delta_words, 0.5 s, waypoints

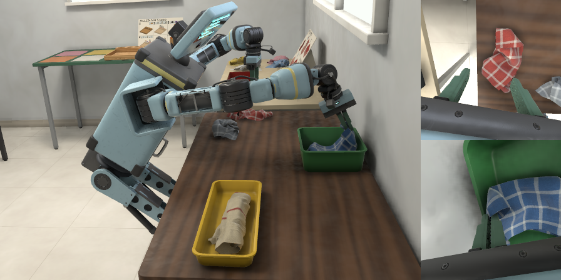R 444 529 1444, 44 90 -4, -89 44 10, 3. L 175 484 2013, 1 100 0, -30 0 -95, 70. Base. Camera 645, -2 35 93, 100 6 0

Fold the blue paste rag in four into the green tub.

R left 12 up 18 tipleft 1 open 1 B500500500
